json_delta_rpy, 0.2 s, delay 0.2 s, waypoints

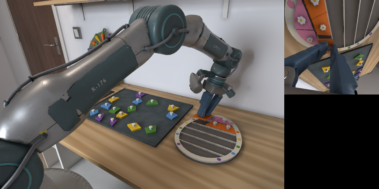R 608 336 59, -31 6 -95, -94 -20 29, 13. Base. Camera 227 -283 496, 19 88 -43, 97 -24 -7

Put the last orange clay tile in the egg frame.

{"arm": {"position": {"x": 0.3, "y": 0.4, "z": -18.2}, "rotation": {"roll": 0.0, "pitch": 0.0, "yaw": 0.1}, "grip": 0.09}, "base": {"forward": 0.0, "left": -0.6, "turn_left": 0.0}}
